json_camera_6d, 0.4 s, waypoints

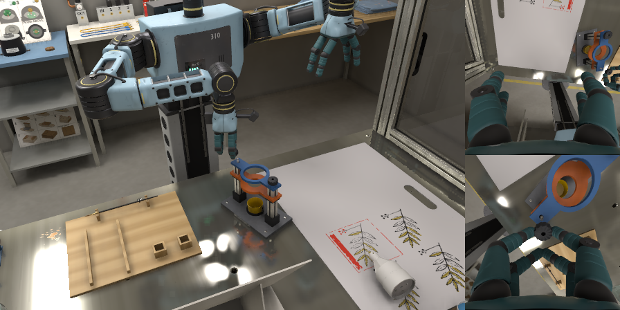R -16 -12 1067, 4 82 57, -7 58 -81, 20, tips 19 -17 130, 19 20 131, -19 5 126, -19 -5 126. L 275 -246 1014, 4 82 57, -87 31 -38, 112, tips 19 66 131, 19 -66 131, -19 -66 131, -19 66 131. Base. Camera 794, -4 -82 -57
{"right": {"position": [-0.016, -0.012, 1.067], "rotation": [0.997, 0.003, -0.079, -0.066, 0.576, -0.815], "gripper": 0.020, "thumb": [0.019, -0.017, 0.130], "index": [0.019, 0.020, 0.131], "middle": [-0.019, 0.005, 0.126], "ring": [-0.019, -0.005, 0.126]}, "left": {"position": [0.275, -0.246, 1.014], "rotation": [0.489, 0.485, -0.725, -0.871, 0.306, -0.383], "gripper": 0.112, "thumb": [0.019, 0.066, 0.131], "index": [0.019, -0.066, 0.131], "middle": [-0.019, -0.066, 0.131], "ring": [-0.019, 0.066, 0.131]}, "base": [0.000, 0.000, 0.000]}

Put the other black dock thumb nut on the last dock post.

{"right": {"position": [-0.005, -0.006, 1.073], "rotation": [0.997, -0.008, -0.076, -0.058, 0.577, -0.815], "gripper": 0.005, "thumb": [0.019, 0.002, 0.122], "index": [0.019, -0.013, 0.113], "middle": [-0.019, -0.012, 0.115], "ring": [-0.019, 0.012, 0.116]}, "left": {"position": [0.275, -0.246, 1.014], "rotation": [0.489, 0.485, -0.725, -0.871, 0.307, -0.383], "gripper": 0.112, "thumb": [0.019, 0.066, 0.131], "index": [0.019, -0.066, 0.131], "middle": [-0.019, -0.066, 0.131], "ring": [-0.019, 0.066, 0.131]}, "base": [0.000, 0.000, 0.000]}
